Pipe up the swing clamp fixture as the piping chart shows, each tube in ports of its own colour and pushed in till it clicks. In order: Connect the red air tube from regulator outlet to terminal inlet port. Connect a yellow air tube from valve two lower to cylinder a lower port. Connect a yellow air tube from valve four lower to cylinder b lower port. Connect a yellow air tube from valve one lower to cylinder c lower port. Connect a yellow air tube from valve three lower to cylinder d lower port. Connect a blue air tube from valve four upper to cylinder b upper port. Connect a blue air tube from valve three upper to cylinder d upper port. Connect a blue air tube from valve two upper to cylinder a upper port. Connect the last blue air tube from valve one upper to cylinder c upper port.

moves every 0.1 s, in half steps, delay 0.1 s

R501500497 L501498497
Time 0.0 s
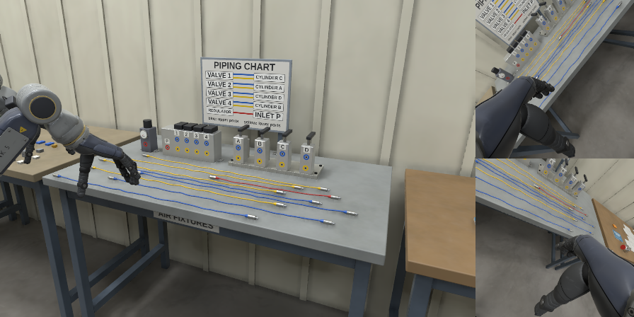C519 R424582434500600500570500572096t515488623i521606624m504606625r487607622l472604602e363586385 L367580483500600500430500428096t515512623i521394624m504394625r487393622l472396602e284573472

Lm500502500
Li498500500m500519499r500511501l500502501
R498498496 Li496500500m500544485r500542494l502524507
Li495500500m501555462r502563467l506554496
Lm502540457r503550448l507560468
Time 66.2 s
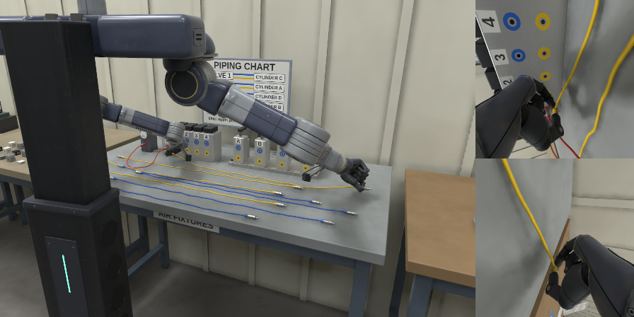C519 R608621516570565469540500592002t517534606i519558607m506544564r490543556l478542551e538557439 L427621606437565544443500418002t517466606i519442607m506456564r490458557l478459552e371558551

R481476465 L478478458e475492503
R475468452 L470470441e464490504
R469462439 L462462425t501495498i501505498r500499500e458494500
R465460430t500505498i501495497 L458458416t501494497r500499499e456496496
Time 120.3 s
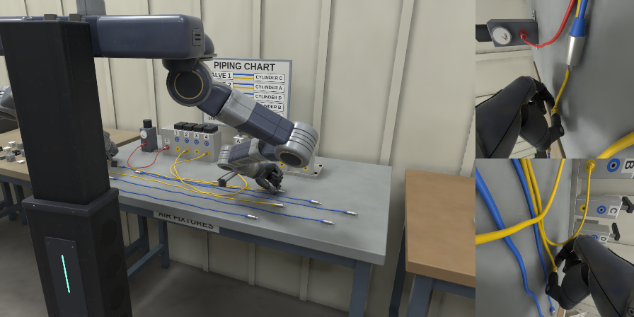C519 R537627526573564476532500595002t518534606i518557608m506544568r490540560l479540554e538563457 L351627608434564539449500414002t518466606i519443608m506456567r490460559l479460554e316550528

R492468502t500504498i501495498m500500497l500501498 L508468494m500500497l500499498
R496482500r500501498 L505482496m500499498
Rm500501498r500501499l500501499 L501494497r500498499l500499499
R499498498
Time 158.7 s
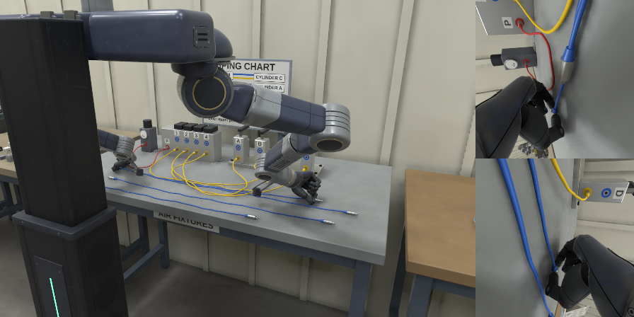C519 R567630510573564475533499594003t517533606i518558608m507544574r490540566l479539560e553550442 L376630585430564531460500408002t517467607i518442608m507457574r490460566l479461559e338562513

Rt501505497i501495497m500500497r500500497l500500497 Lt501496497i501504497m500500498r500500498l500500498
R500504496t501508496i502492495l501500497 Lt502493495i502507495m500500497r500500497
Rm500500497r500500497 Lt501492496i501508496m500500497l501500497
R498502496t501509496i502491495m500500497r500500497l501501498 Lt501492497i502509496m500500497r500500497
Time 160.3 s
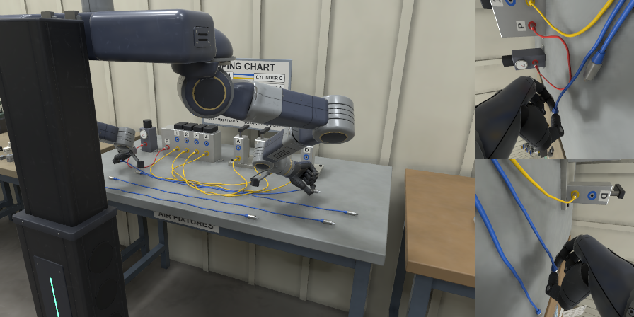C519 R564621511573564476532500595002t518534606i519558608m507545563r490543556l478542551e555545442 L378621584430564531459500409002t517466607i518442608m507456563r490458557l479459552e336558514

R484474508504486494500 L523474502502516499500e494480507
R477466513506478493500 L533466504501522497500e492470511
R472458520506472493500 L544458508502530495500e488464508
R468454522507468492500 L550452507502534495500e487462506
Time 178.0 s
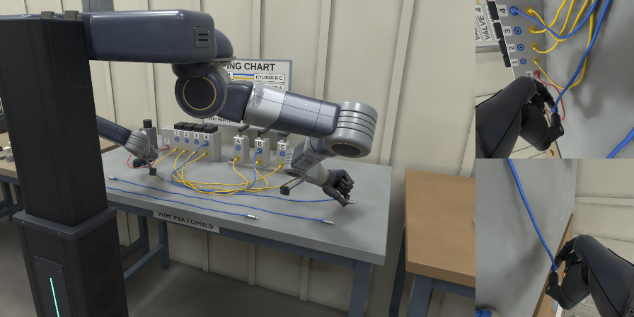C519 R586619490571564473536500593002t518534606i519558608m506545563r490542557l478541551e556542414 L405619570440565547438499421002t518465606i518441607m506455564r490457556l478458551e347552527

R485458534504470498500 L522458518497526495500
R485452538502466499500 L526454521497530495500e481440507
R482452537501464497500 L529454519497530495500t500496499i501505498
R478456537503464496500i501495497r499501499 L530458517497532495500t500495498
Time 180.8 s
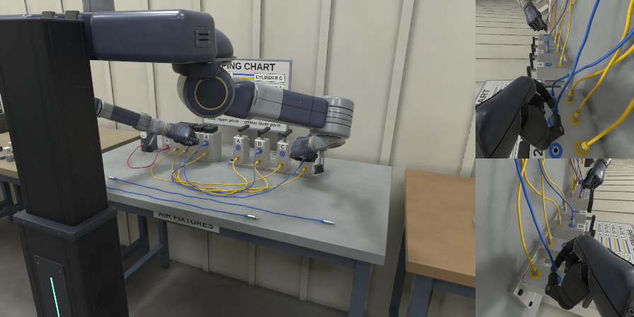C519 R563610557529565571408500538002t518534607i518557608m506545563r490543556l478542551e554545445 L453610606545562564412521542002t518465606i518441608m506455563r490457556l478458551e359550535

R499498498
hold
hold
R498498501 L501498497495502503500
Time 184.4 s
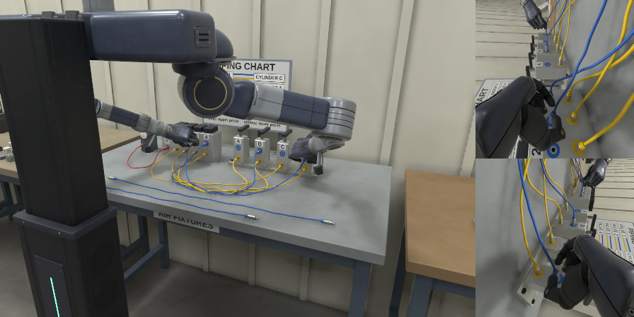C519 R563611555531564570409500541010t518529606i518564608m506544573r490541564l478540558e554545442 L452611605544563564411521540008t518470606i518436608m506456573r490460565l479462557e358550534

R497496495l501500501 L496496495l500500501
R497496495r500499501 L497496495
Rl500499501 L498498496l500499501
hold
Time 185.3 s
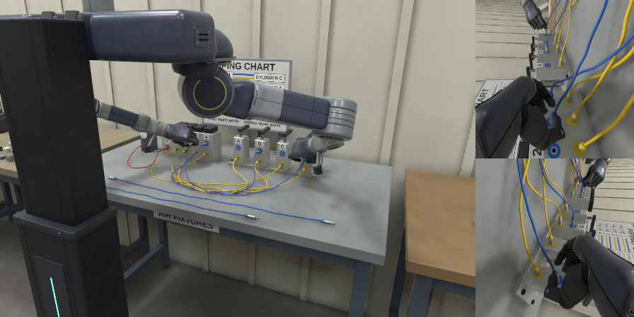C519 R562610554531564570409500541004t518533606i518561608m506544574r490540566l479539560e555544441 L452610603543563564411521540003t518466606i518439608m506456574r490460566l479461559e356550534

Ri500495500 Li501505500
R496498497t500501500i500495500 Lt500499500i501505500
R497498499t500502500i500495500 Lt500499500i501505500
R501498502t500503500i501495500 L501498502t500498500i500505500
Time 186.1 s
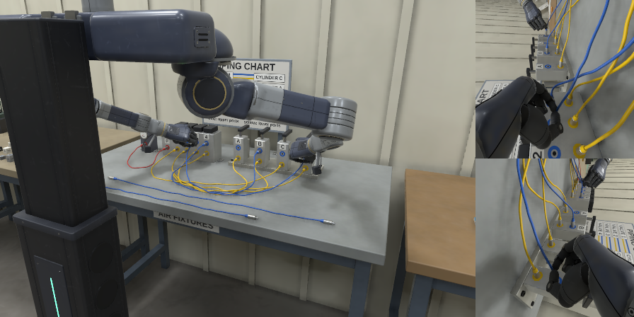C519 R562610555531564570409500540000t518538606i520551608m506544574r490540566l479539560e555545442 L452610603544563564411521540000t518462606i519448608m506456574r490460566l479461559e357550534

R506496513t500503498 L503496516t501489494i502511492m500500498r500500497l500500498
R510496515t501511494i502488492m500500497r500501498l500500498 L502498519t502482488i504517486m500500497
R510498515t502518488i504482486r500500497 L503498521t502480487i504519485m500500497r500500497l501500497
R510498517t502520487i504481485m500500497r500500497l501500497 L503498521m500500497r500500497
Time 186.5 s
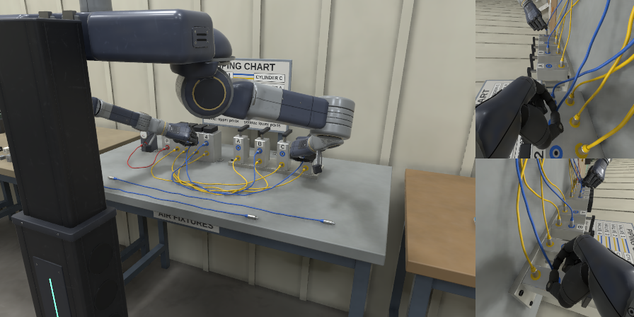C519 R562609555531564570408500540000t518538605i519551607m506544572r490541564l479539558e554545444 L453609604544563564411521541000t519462605i519449607m506456571r491460563l479461557e359549535

R509500518m500500497r500500497 L505498520m500500497l501499498
R506500517m500500497r500500497l501501497 L505500520m500500497r500500497l500500498
R507500514m500500497r500500497 L502500519m500500497l500500498
Rm500500497r500500497l500500498 Lm500500497r499500497l500500498
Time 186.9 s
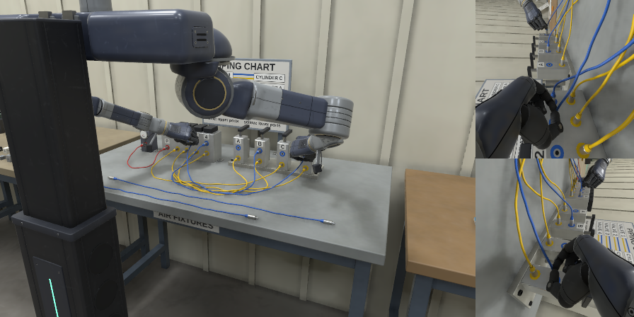C519 R562610557531565570408500540000t518538605i519551607m506544568r490540561l479540555e554545445 L453609605544563564411521541000t519461605i519449607m507456568r491460560l479460554e360549535

Rm500500497r500501497l500500498 Lm500500497l500499498
R509498514m500500497l500500498 L501500517m500500497r500499498l500499498
Rm500500497r500501498l500501498 Lr500499498
Lm500499498l500499499
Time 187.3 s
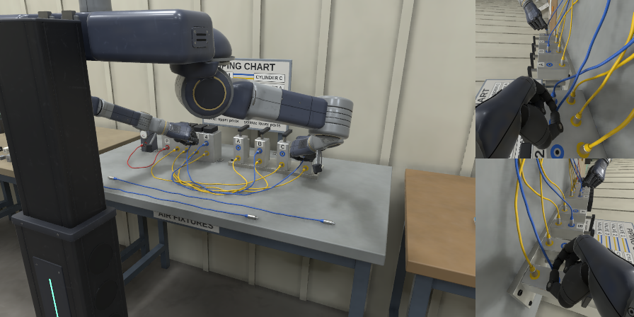C519 R562609556531564570408500540000t518538605i519551607m507544564r490541557l479540552e554545445 L453609605544563564411521541000t519461605i519449607m507456564r490459557l479459552e360549535

Rt502517490i504484488 Lt502483490i504516488m500499500r500499500
R508498512t500507497i501495495m500500504r500500503l501499503 L501500515t500493496i501505495m500500504r500501502l500500502
R506498508t500495501i499509500m500499505r500499504l500499504 L501498511t499506501i499490500r500501506l501502505
R504496505t499490502i498515500m500500509r500499508l500499507 L500498504t499511503i498486501m500501506l501503505
R496492497t499487504i498516502 L498492496t499513505i498485502l500501505
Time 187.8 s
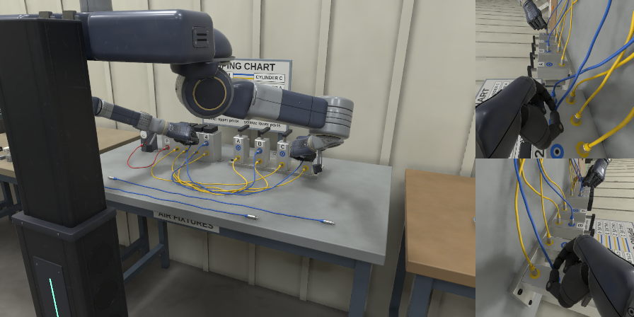C519 R563609557531564570409500541001t518535605i518559607m507543569r490540562l479539556e554544445 L453609606543563564411521540002t518466605i518441607m507456568r490460562l479461556e359549535

R490486483t499491502i499508501 L493484481t499507501i499492501r500500502l500500504
R488472470500502500500t500498499i500501500m500500502 L482470475500496500500i500498500m500500504r500500502l500500502
R483466464501506502500t500501499i500499500 L473466475498492501500t500499499r500500502
R478470459501512502500 L462472480496486502500i500501500r500500502
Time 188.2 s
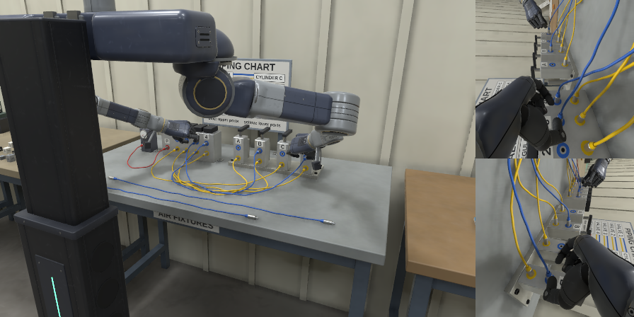C519 R560605553533564569410500543013t518527606i517566608m507543574r490540566l479539559e556540438 L450605602541564565409521537013t517473607i518433608m507457573r490460564l478461559e353545533

R474478455502518504500 L453480485495478503500
R470486452500522504500 L444486489494472505500
R465492450500526504500 L438492492492470506500
R462496449501528506500 L432496492489468505500
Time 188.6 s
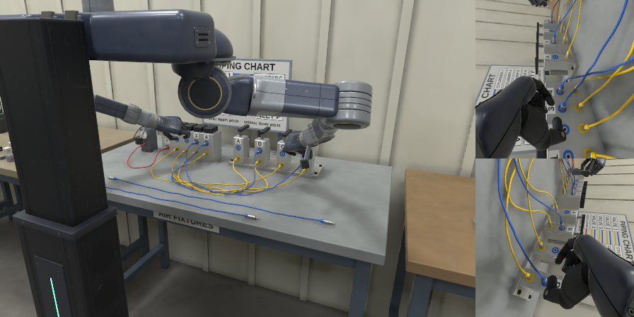C519 R555602542542565563418497557012t518528607i517566608m507543574r490540566l479539559e558533427 L438602600526568568403519518012t518472606i517434608m507457574r490460566l479461559e343537529

R462500447501528506500 L427498491491466504500
R462504449500526504500 L421498491492466506500
R462508452499526503500 L412500493491468504500
R463510455499526503500 L406502494493470503500
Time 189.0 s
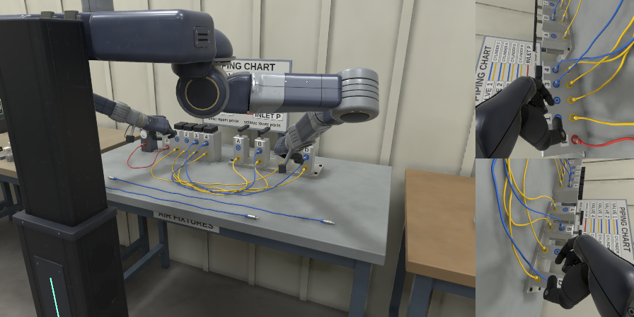C519 R547603531551567554431494573012t518528607i517566608m507543574r490540566l479539559e558528422 L419602599506574567402516491012t518472606i517434608m507457574r490460566l479461559e335529523

R461514456500526504500 L401506492493470503500
R461516455498526505500 L401506492493468503500
R461516455497524504500 L401504492493468503500
R463514455499524503500e498524505 L402506489493470503500
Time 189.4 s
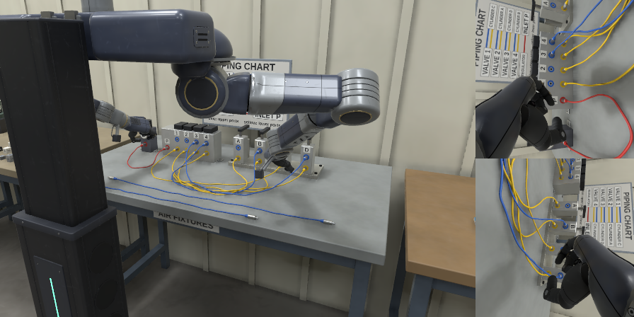C519 R538606521558569543447493584012t518528607i517566608m507543574r490540566l479539559e558530421 L397603597489577563406513468012t518472606i517434608m507457574r490460566l479461559e328524515

R464514457499526503500 L401510483493470503500
R463512455497526504500 L403512478495470503500
R463512455495524504500 L405514472495468503500
R465510455495524504500 L407518467495468503500e478496459
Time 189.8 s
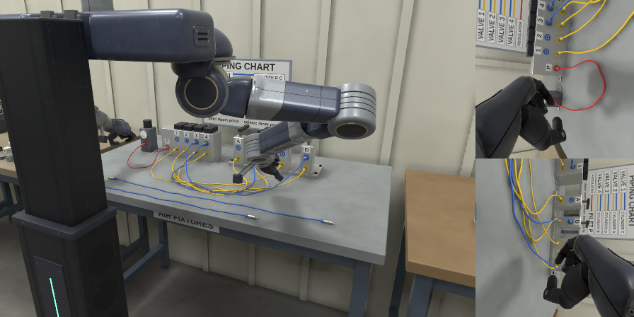C519 R530609511563572530464493593012t518528607i517566608m507543574r490540566l479539559e557538421 L375606593474580554416509446012t518472606i517434608m507457574r490460566l479461559e321522505

R465510455495524504500 L408518464496470502500e479500457
R466510456497524504500 L408520464496470502500e481506456
R466510456497526504500 L409520463495468503500e480504454
R467510454495526504500 L411518458495468504500e485502459
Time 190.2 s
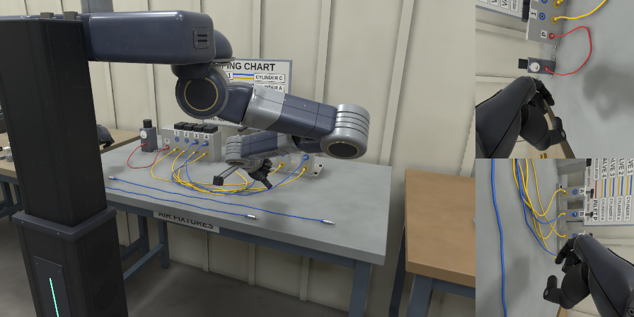C519 R523611501565574516482494598012t518528607i517566608m507543574r490540566l479539559e554550422 L354611585461581544431506428012t518472606i517434608m507457574r490460566l479461559e317523495

R466512452495526504500 L415518452497468504500e485504454
R467514449496526506500 L421518442497466504500e486510447
R469512448494526507500 L425514436497466504500
R474512450494526505500 L433512434497468504500
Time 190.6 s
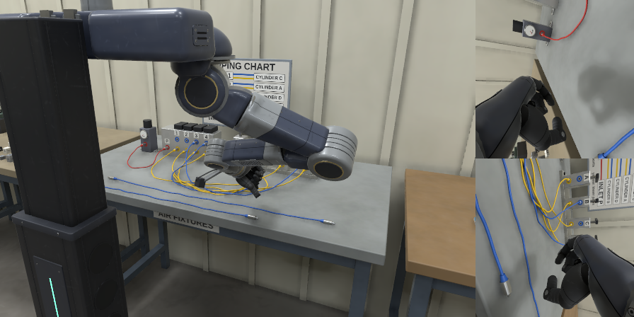C519 R515614490563578501502497600012t518528607i517566608m507543574r490540566l479539559e549562422 L335615572449581531451503413012t518472606i517434608m507457574r490460566l479461559e313525483

R477510456495524504500 L443508441497472504500
R481510465497518504500 L456508454497478504500
R486508476497512504500 L471506467499484503500e499496489
R493504486 L484502481498490501500
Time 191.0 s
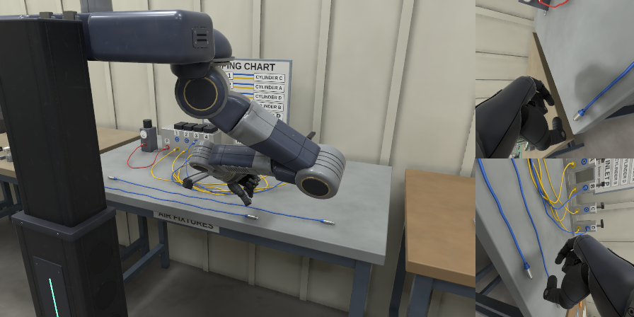C519 R511616482560580490516500599012t518528607i517566608m507543574r490540566l479539559e544570422 L325617562444580520467501406012t518472606i517434608m507457574r490460566l479461559e312526475

R499502494500502500500 L494500492
R501500497
hold
hold
hold
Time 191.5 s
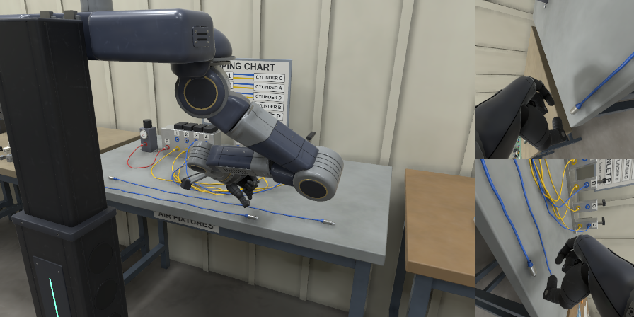C519 R511617481560580490517500599012t518528607i517566608m507543574r490540566l479539559e544570422 L324617561443580519469500405012t518472606i517434608m507457574r490460566l479461559e313525475

hold
R504502498 L502498499
hold
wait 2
R501508497498506496500 L501506497503498505500
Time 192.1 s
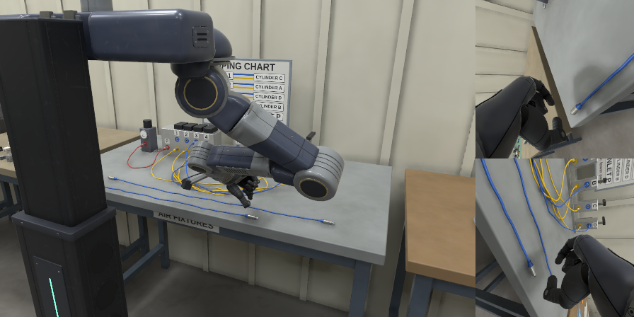C519 R511617482560580490517500599012t518528607i517566608m507543574r490540566l479539559e544570422 L324617561443580519469500405012t518472606i517434608m507457574r490460566l479461559e313525475

R501516497498512492500 L502516499502496510500
R500526500496518487500 L500526500505494515500
R502532499496522482500 L500532500507492519500
R501536497495520480500 L499536498505492520500
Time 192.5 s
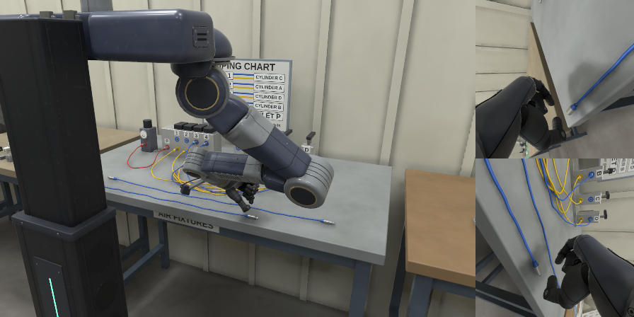C519 R511622481565573480530501596012t518528607i517566608m507543574r490540566l479539559e537578426 L324622562434573518473500404012t518472606i517434608m507457574r490460566l479461559e313536477

R501536497493516481500 L499534498505494520500
R499532498496510487500 L501528497505496515500e511542515
R499524498498504492500 L503522496504500509500
R501516497 L501516497
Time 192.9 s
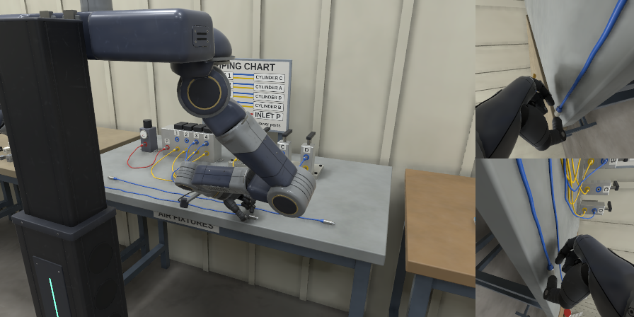C519 R512629481570565471537500593012t518528607i517566608m507543574r490540566l479539559e531584429 L324629562426565519476500403012t518472606i517434608m507457574r490460566l479461559e316545479

R501510497 L501508497501500502500
R501504497500500500500 L501502497
hold
hold
Rt501503500i501496500 Lt501497500i501504500
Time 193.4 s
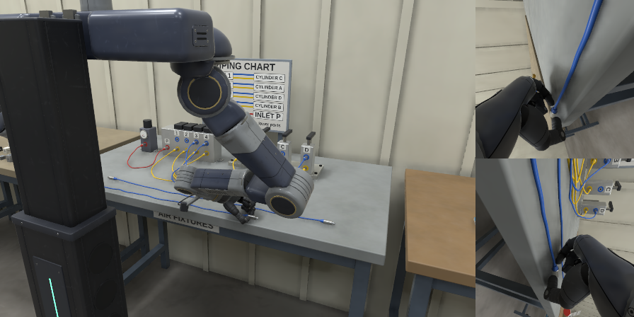C519 R512630481571565471538500593012t517528606i517566608m507543574r490540566l479539559e530584429 L323630562425564519476500403011t517472606i517434608m507457574r490460566l479461559e316547479

Rt501504500i501495500 Lt501496500i501505500
hold
Ri500495500 Li500505500
Rt500502500i500495500 Lt500498500i500505500
L501502497i500505500
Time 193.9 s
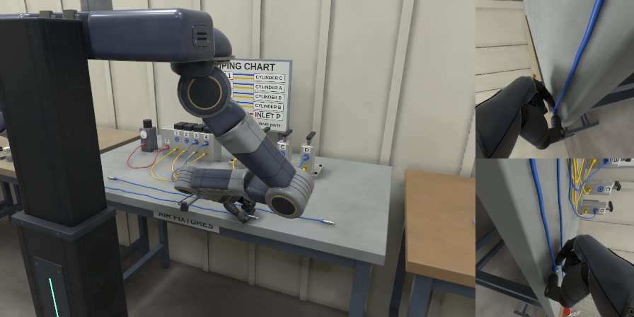C519 R512630481571565471538500593006t517532606i518562608m507543574r490540566l479539559e530584429 L324630562425564519476501403005t517468606i518439608m507457574r490460566l479461559e316547479

Rt500502500i500495500 Lt500497500i500505500
Rt500503500 Lt500501500i500501500
Rt501500500i500499500 Lt501497498i501504497m500500499r500500499l500499499
Rt501501498i501497498m500500499 Lt501493496i501507495m500500497r500500497l501500497
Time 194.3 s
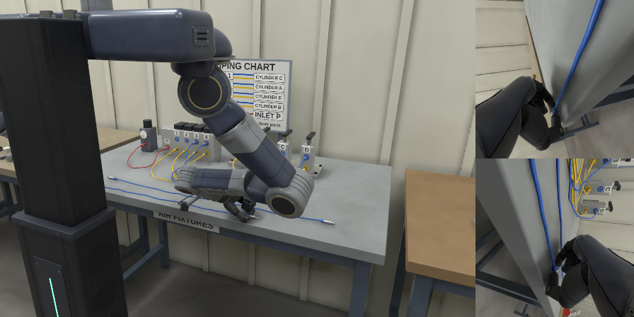C519 R512630481571565472538500593002t517534606i518559608m507543574r490540566l479539559e530584429 L324630562425564519476501403003t517467606i518441608m507457574r490460566l479461559e316547479

Rt501505497i501494497m500500497r500500497l500500497 Lt501492496i501508495l501499497
Rt501508496i502491495l501500497 Li502509496m500500497r500500497
Rm500500497r500500497 L501500497t501493497m500500497r500500497l501500498
R501498497t501508497i502491496m500500497r500500497l501501498 L501496497m500500497l500500498
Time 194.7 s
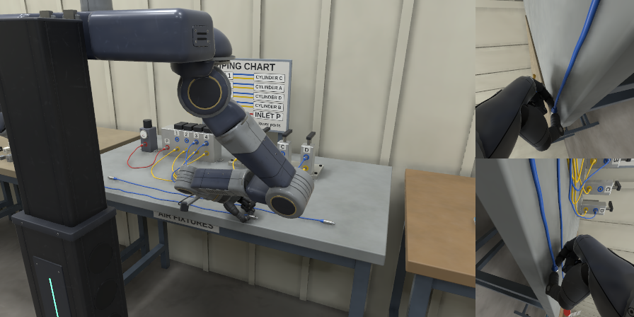C519 R512630481571565471538500593002t517534605i519558607m507543571r490540563l479539557e530584429 L324630562425564519476501403001t517465605i519441607m507456570r490460562l479460556e316547479

R498492496m500500497l500500498 L503490496t501492497m500500497r500500497l500500498
R496478497t501509496m500500497r500500497l500500498 L505476496
R494466501t500506497i500494497m500500497r500500497l500500498e496506500 L506464495t500495498i500507497m500500497r500499497l500499498
R492464502t501503498i500496498m500500497l500501498e482516486 L508464494t500497499i500505498m500500497l500499498
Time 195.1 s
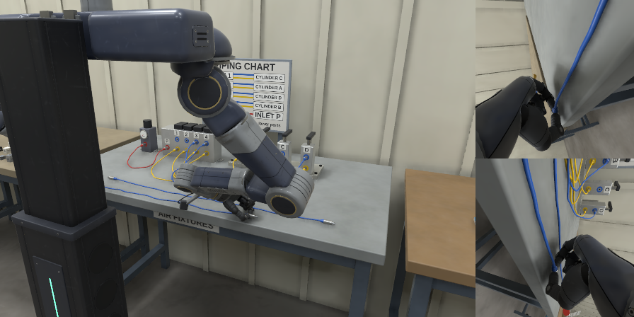C519 R511626481571565471537500593001t518534606i519558608m507544568r491540560l479540554e530585429 L324626561426564519476500403001t518465606i519442608m507456567r490460559l479460554e315544479

R494470501t501503499m500500497r500501498l500501498e475520474 L509470496
R497482499m500501498e482512482 L505482497m500499498r499499499l500499499
R499494498r499501499l500501499 L503492496
hold
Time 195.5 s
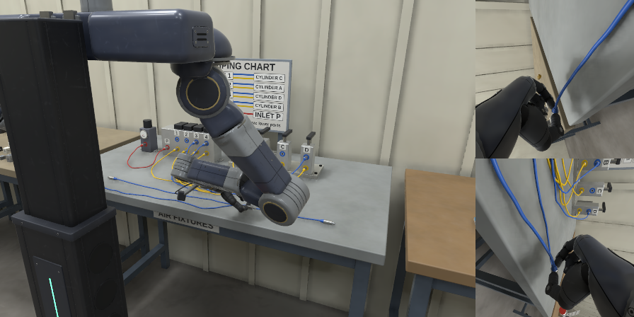C519 R510621482571565471537500593002t518534606i519558608m507544564r491541557l479541552e527587426 L325621561426564519476500403002t518466606i518442608m507456563r490459557l478459552e314541478

hold
R501494506501496497500r500502499 L509494505500502500500
R501488517503492496500 L519486511500508500500
R503480534505488496500 L533476522501516497500
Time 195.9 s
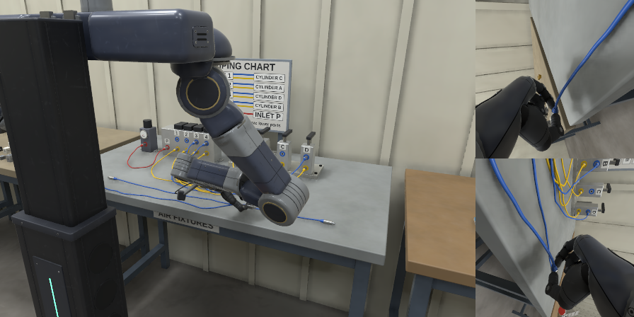C519 R510620483572564473535499593002t518534606i519558608m507544564r490542557l478542552e527587427 L327621562426564520474500403002t518466606i518442608m507455563r490459557l478458552e314540479

R505472548506482493500 L547470533501522497500
R506466564508476489500 L560464542503526496500e501470535
R507462574509472487500t500504498m500500499 L568460550503530496500
R507460579509470487500t500505498i501495498 L571458552503534496500
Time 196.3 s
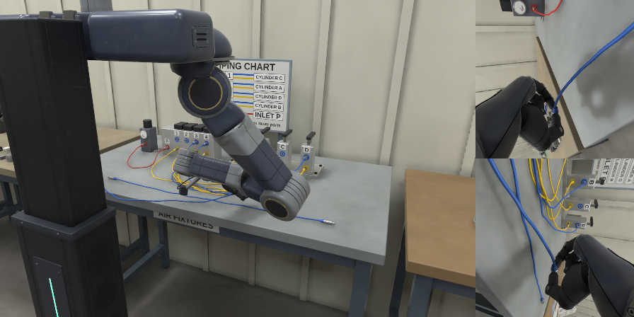C519 R511614496579560487521493598002t518534606i519558608m507544564r490543556l478542552e529585433 L338614571432565533458502409002t518466606i518442608m507455563r490459557l478458552e315534486

R507460579508468489500t500506497i501494497 L575460551502534495500
R500464575509468491500t501507497i501493496l500500499 L578462543502534495500
R495468573509470491500t501508496i501492495 L582466536503534496500
R490472571508470494500t501509496i501491495 L587470529503534496500r500499500e515482541
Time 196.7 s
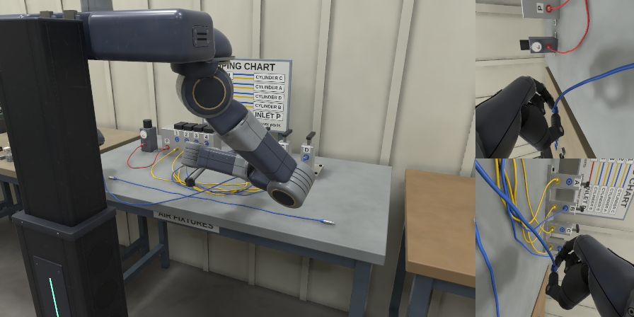C519 R512606514584553509498487599002t518534606i519558608m507544563r490543556l478542551e533581439 L355606582445567550436505423002t518466606i518442608m507455563r490459557l478458552e317529494

R484476569507468497500 L592472525502534495500e514482540
R481476567507468497500 L594476521502534495500e517488541
R480478565505468497500 L594478520505534496500m500500501e520494542
R481480567504468498500 L591478519505534496500e522494541
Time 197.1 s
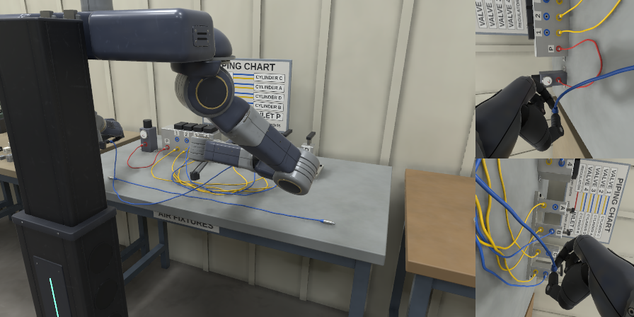C519 R508600531582549530475483595002t518534606i518558608m507544563r490543556l478542551e537575445 L376601589462568563419508442002t518466606i518442608m507455563r490458557l478458552e321526504

R481484567504468498500 L591482519502534495500e521500539
R482492564502468499500 L588490518502534495500
R483498561498468501500 L586498517502534495500
R484504559495468503500 L583502516502536495500t500496498i501505497m500500499r500499499
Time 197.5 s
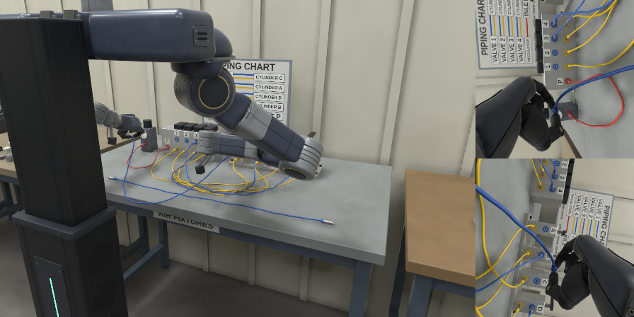C519 R503597547573548549453483587002t518534606i518558608m507544563r490543556l478542551e540568451 L397598593481567572407512465002t518466606i518442608m507455564r490458557l478458552e325527512

R484508559493468503500 L580506515503536496500t500497499
R484510559493468503500 L578510516503534496500t500496498
R485514558492466502500 L577510517502534495500t500495498i501506496
R488514554492466502500 L572510517502536495500t500494497i501507496
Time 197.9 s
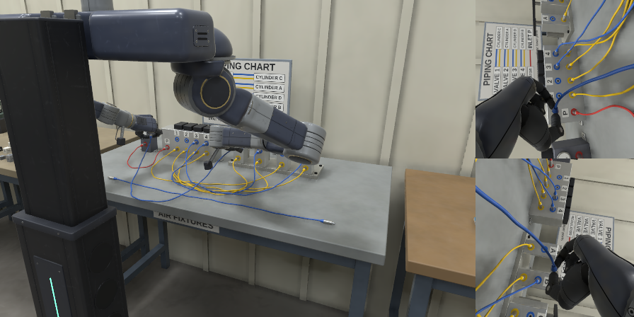C519 R499599561559552562434487574002t518534606i518558608m507544563r490543556l478542551e543560458 L415600598503567575402515491002t517466606i518442608m507455563r490457556l478458551e332535519

R488516550489468501500 L567514515502536495500t501493497i502508495l500500499
R491518542487468500500 L558518515504536494500t501492497i502509495
R496520537487468500500 L547520515505534496500t501491496
R498520534486470498500 L540520514503534496500i502510494
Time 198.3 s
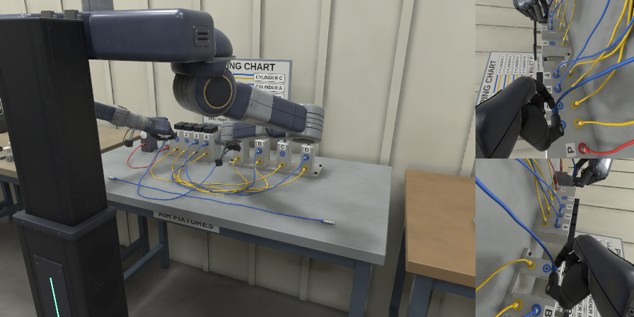C519 R496604572543557570418493557002t518534606i518558608m507544563r490543556l478542551e543548467 L430604602526565572403518518002t518466606i519442608m507455563r490457556l478458551e340546524

R500520533486472498500 L536520516501532497500t500492497i501509495
R503518534488478499500 L532520520501524497500t500493497i500508495
R507514534491484500500 L529516524501518497500t500496499i500505497
R510510531496490500500t500508496i501493496m500501499r500500499 L522510523501510497500
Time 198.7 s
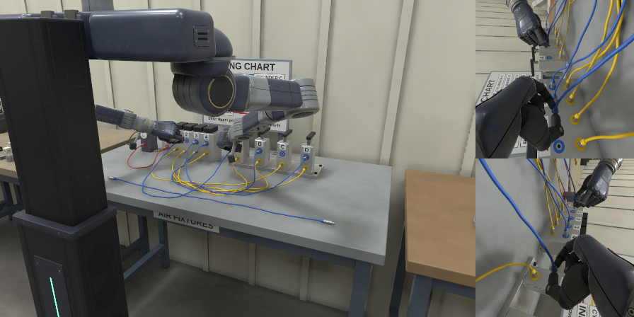C519 R496609581531563571409499541002t518534606i518558608m507544563r490543556l478542551e538535477 L438609606541563565410520538002t517466606i518442608m507455563r490457556l478458551e351552529

R512504525t500505498i501495498 L517504521501504497500l501500501
R507502514t500504498i501496498 L510500515
R505500506500500500500m500500501 L506498508
R503500501r500500501
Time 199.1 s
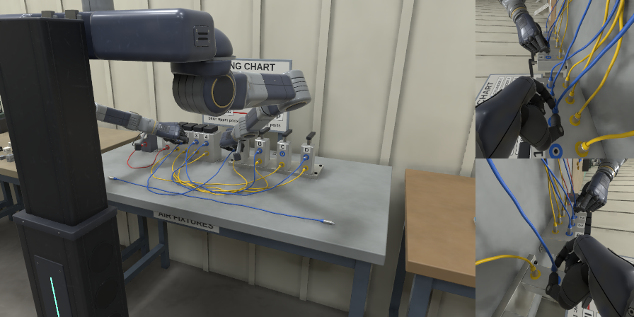C519 R497610586529564571407500538003t517534606i519558608m507545562r490543556l478542551e535534481 L441610611545562564411521541002t517466607i519442608m507455563r490457556l478458551e356553532

Rl501500501 L502498499
hold
hold
R501496497502500499500 L501496497501500502500
R501496497504500498500
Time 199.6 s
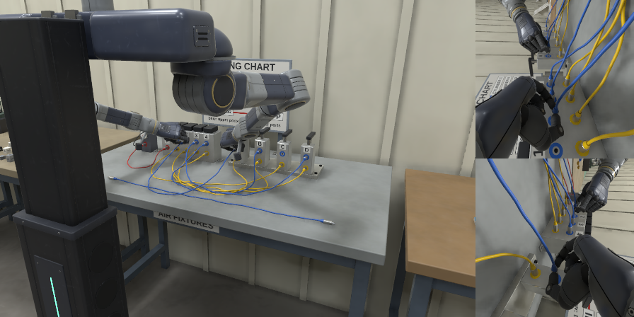C519 R498610586529564571407500538003t517534606i519558608m507545563r490543557l479542551e535535481 L442610611545562564411521541002t517466607i519442608m507455563r490457556l479458551e356553532

R503498501 L503496501
R503498505502500499500 L504498505500502500500
R503498505 L505498506
R502498504 L504498505
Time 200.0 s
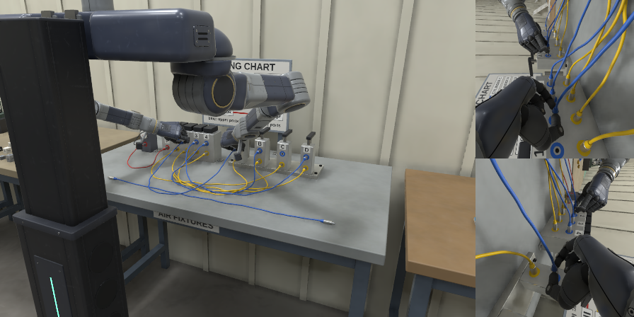C519 R498609587530563572407500538003t517534606i519558608m507545563r490543557l479542551e534536481 L442610612545563564412520542002t517466607i519443608m507455563r490457556l479458551e358553533

hold
Lt501494497i501505498
Lt501495497i501504498
hold
